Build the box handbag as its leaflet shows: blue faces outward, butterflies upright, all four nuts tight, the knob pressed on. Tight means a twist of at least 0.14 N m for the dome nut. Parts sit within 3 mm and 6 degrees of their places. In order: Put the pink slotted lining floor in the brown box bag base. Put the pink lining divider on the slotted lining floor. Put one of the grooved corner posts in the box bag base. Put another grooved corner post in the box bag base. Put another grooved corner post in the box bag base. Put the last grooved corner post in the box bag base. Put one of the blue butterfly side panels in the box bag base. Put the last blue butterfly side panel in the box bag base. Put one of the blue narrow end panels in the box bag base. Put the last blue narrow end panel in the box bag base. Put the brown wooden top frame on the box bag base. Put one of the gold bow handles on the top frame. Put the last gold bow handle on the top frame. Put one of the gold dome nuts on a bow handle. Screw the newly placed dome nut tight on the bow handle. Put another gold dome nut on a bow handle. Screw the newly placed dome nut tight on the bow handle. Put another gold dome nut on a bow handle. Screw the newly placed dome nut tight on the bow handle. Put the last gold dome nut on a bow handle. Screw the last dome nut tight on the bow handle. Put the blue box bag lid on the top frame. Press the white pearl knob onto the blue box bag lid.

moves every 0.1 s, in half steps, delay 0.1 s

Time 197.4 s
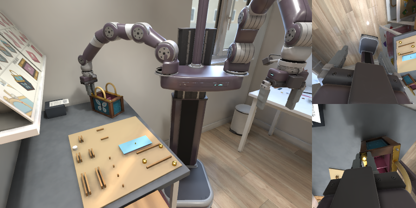C526 R391610506501600499564500577020e444509490 L604562377500600499400500499094e607464433

R503498498500538500500
R503496501500536500500
R503496501500540500500
R503496501500568500500
R503496501500596500500
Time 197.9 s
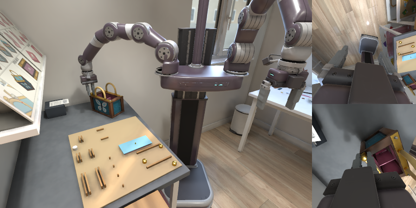C526 R392610506501600499590500543020e444509490 L604562377500600499400500499094e607464433

R502496499500608500500
R502496499500606500500
R502496499500580500500
R502496499500554500500
R502496499500540500500
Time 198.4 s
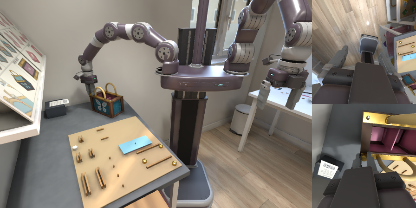C526 R392610506501600499593499464020e444509490 L604562377500600499400500499094e607464433

R502496499500536500500
R502496499500536500500
R502496499500542500500
R502496499500568500500
R502496499500590500500
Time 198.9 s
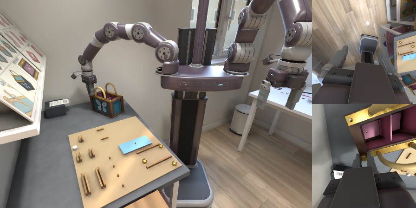C526 R392610506500600499569499428020e444509490 L604562377500600499400500499094e607464433

R502496499500578500500
R502496499500554500500
R502496499500540500500
R502496499500536500500
R502496499500536500500
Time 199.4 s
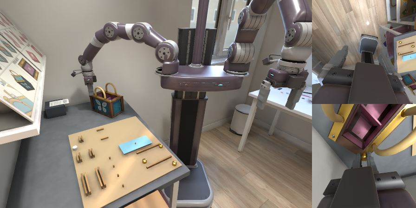C526 R392610506500600499523499403020e444509490 L604562377500600499400500499094e607464433

R502496499500526500509
R502496499500474500500
R503496501500420500500
R503498501500394500500
R503500501500388500500
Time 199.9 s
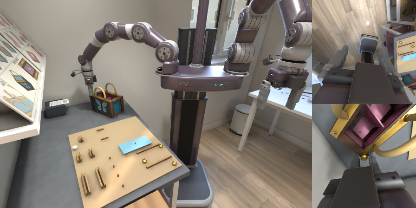C526 R392610506501600499557499418029e444509490 L604562377500600499400500499094e607464432

R502500499500388500500
R503498498498390501500
R504498499498390501500
R503498501500388500500
R501498502500388500500
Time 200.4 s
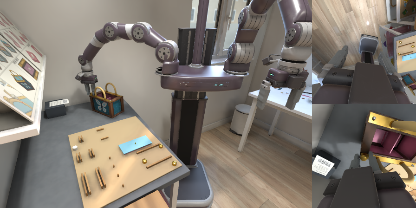C526 R392610506501600499600499507029e444509490 L604562377500600499400500499094e607464433

R502498499500388500500
R503498501498390501500
R503496501498388501500
R503496501500388500500
R502498499500388500500
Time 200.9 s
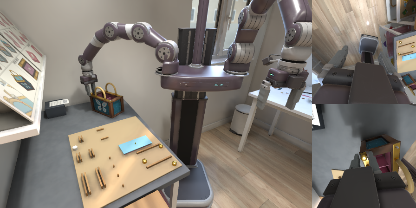C526 R392610506501600499545500589029e444509490 L604562377500600499400500499094e607464433

R502498499500390500500
R502498499500390500500
R503498501500390500500
R503498501498388501500
R503498501498388501500
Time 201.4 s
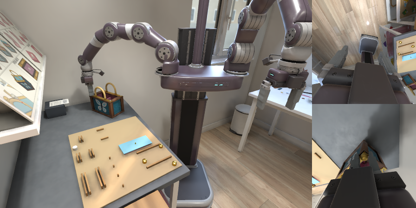C526 R392610506501600499446501584029e444509490 L604562377500600499400500499094e607464433

R500498500501388502500
R500498500501388502500
R502498499500388500500
R503498501500390500500
R503498501500390500500
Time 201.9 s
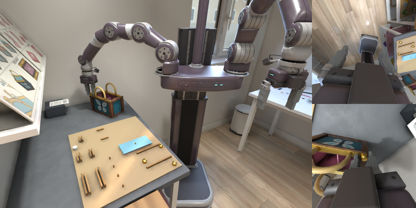C526 R392610506501600500400501497029e444509490 L604562377500600499400500499094e607464433

R503498501498388501500
R502498499498396501500
R502496499501434502500
hold
R503498501500496500500
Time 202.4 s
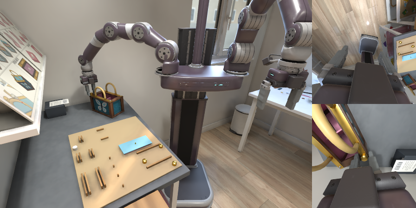C526 R392610505500600500426500432029e444509490 L604562377500600499400500499094e607464433

R503500501
hold
R500498500500508500488
R500498500500546500500
R503498501500588500500
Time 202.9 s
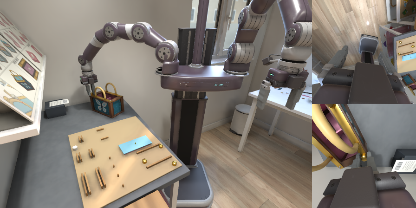C526 R392610506501600499418500443019e444509490 L604562377500600499400500499094e607464433

R503496501500608500500
R503496501500612500497
R503496501500612500500
R503496501500612500500
R503496501502612499500
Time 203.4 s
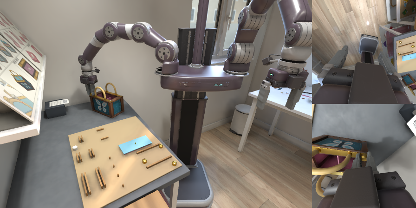C526 R392610506500600499409501540019e444509490 L604562377500600499400500499094e607464433

R503496501502612499500
R503496501500612500500
R503496501500610500500
R503496501500612500500
R503496501500606500500
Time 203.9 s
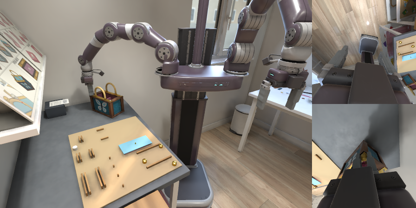C526 R391610506501600500488501599020e444510490 L604562377500600499400500499094e607464433

R502496499500580500500
R503496498500554500500
R503496498500540500500
R503496501500536500500
R503496501500536500500
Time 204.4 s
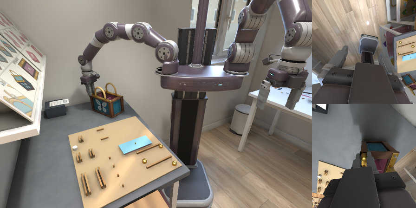C526 R391610506501600499541500591020e444509490 L604562377500600499400500499094e607464433

R503496501500542500500
R503496501500568500500
R503496501502594499500
R503496501502608499500
R502496499500612500500
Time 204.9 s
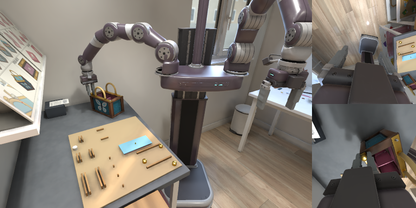C526 R392610506501600500590499544020e444510490 L604562377500600499400500499094e607464433

R502496499500612500500
R502496499500606500500
R502496499500580500500
R502496499500554500500
R502496499501540502500
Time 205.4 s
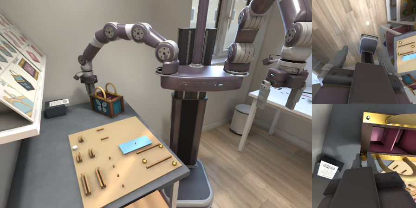C526 R392610506501600499593499464020e444510490 L604562377500600499400500499094e607464433

R502496499501538502500
R502498499500500500500
hold
hold
hold
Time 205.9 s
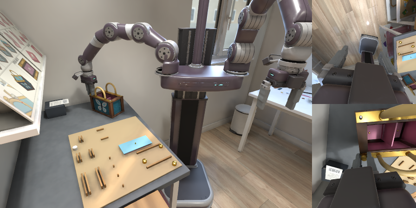C526 R392610506501600499590499457020e444510490 L604562377500600499400500499094e607464433

hold
R503498501500500500490
hold
hold
R503498501500514500500
R503498501500538500500
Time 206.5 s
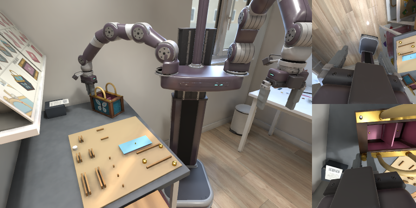C526 R392610506501600499589499454019e444510490 L604562377500600499400500499094e607464433

R503498501500556500500
R503498501500560500500
R503498501500560500500
R503498501500560500500
R502498499502546499500
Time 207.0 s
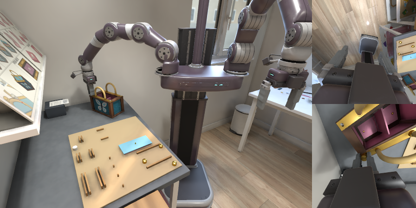C526 R392610506501600499554499416019e444510490 L604562377500600499400500499094e607464433

hold
R502498499500506500500
hold
R502498499498502501510
hold
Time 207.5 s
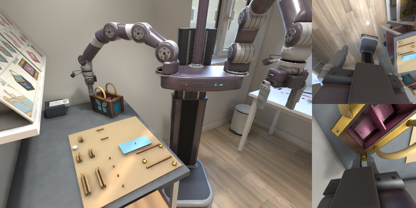C526 R392610506501600499546499411030e444510490 L604562377500600499400500499094e607464433

hold
R503480501
R503452501
R507424495500498500500
R514406485500492500500
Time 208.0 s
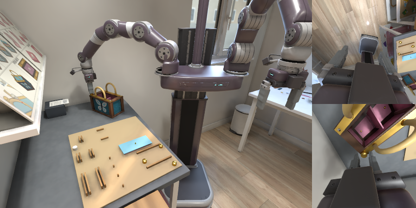C526 R392602505500600499546499411029e446503489 L604562377500600499400500499094e607464433

R525412473500484500500
R536432461500478500500
R549462444500470500500
R561486429500462500500
R571506420499458498500
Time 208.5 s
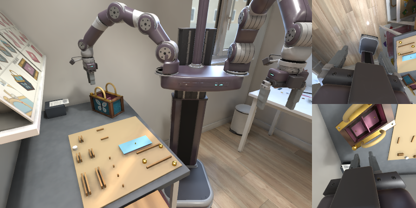C526 R402587493499600500565500424029e455485481 L604562377500600499400500499094e607464433

R578518415499456498500
R580526411499452498500
R582528407499450498500
R585530405499448498500
R585530405499448498500
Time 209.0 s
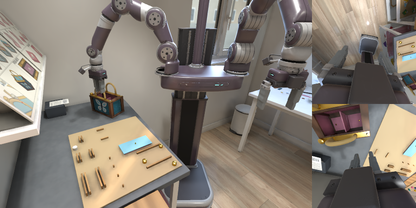C526 R423594470500600500591500459029e463479469 L604562377500600499400500499094e607464433

R587530407499448498500
R588530406499448498500
R588530406499448498500
R588530406497448499500
R590530409497448499500
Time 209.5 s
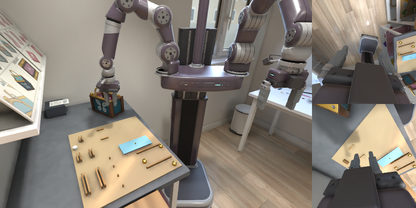C526 R445602445500600501600500505029e469479453 L604562377500600499400500499094e607464433

R594530414497446499500
R597530419499446498500
R601530421499448498503
R606530428499448498500
R610530434497448499500e568526437 Le500498500
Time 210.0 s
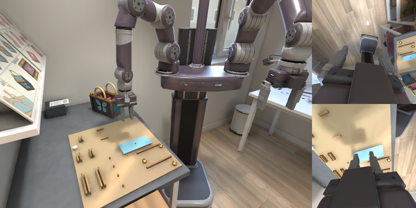C526 R471610423500600501586500551032e479484432 L604562377500600499400500499094e607464433

R615528445499448498500e584528452 Le500496500
R618526456499450498504
R611524468499454498500
R599522481499462498500
R578532490499472498500
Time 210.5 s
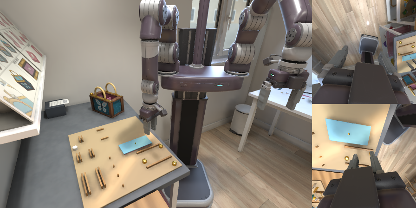C526 R500618413500600501557499582036e502491421 L604562377500600500400500499094e607463432

R557548495499480498500
R535556495499488498500
R518554498499494498500
R506536498
R503514501
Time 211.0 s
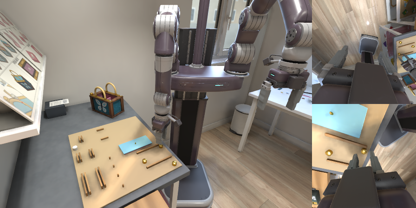C526 R508631413500600501549499587036e509504421 L604562377500600500400500499094e607463432

hold
hold
hold
hold
hold
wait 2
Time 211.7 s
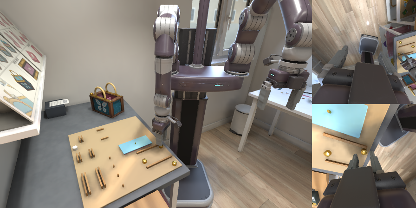C526 R508631412501600500549499587036e509505422 L604562377500600499400500499094e607463432

hold
R499500503
hold
hold
R499498503
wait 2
R499518503500498500500
R499536503
R498534501
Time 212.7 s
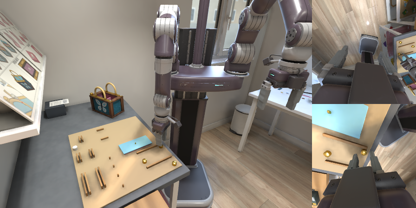C526 R508634413501600501548499588036e509509422 L604562377500600499400500499094e607463432

R498524501
R499512503
hold
hold
hold
